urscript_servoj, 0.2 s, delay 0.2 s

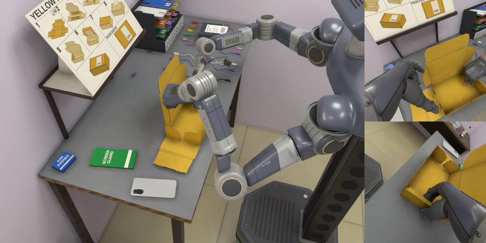R joints 36 80 -89 76 102 -70 -54, 518 -114 34, 1 -15 -99, 3 99 -15, 4, tips 16 39 124, 23 59 124, 6 58 122, -10 43 54, -22 41 51. L joints 30 67 -34 96 57 -101 38, 533 125 238, -6 -40 -91, -99 13 1, 66, tips 15 10 124, 15 -99 125, 6 -44 74, -10 -40 66, -22 -39 60. Torso joints 541. Base. Camera 273 907 1005, 21 -65 -73, -96 -29 -2
servoj([0.6358, 1.3995, -1.5490, 1.3211, 1.7810, -1.2204, -0.9360]) # right
rq_move(245) # right
set_thumb([0.016, 0.039, 0.124]) # right
set_index([0.023, 0.059, 0.124]) # right
set_middle([0.006, 0.058, 0.122]) # right
set_ring([-0.010, 0.043, 0.054]) # right
set_little([-0.022, 0.041, 0.051]) # right
servoj([0.5207, 1.1645, -0.5921, 1.6746, 1.0008, -1.7547, 0.6579]) # left
rq_move(79) # left
set_thumb([0.015, 0.010, 0.124]) # left
set_index([0.015, -0.099, 0.125]) # left
set_middle([0.006, -0.044, 0.074]) # left
set_ring([-0.010, -0.040, 0.066]) # left
set_little([-0.022, -0.039, 0.060]) # left
set_torso([0.541])
set_base([0.000, 0.000, 0.0000])

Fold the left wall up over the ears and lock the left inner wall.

servoj([0.6320, 1.3890, -1.5549, 1.3043, 1.7851, -1.2259, -0.9440]) # right
rq_move(255) # right
set_thumb([0.018, 0.068, 0.110]) # right
set_index([0.022, 0.050, 0.121]) # right
set_middle([0.006, 0.051, 0.119]) # right
set_ring([-0.011, 0.044, 0.056]) # right
set_little([-0.021, 0.041, 0.051]) # right
servoj([0.4319, 1.1632, -0.6279, 1.4505, 0.9078, -1.5938, 0.7225]) # left
rq_move(155) # left
set_thumb([0.015, -0.009, 0.116]) # left
set_index([0.016, -0.076, 0.108]) # left
set_little([-0.021, -0.039, 0.060]) # left
set_torso([0.539])
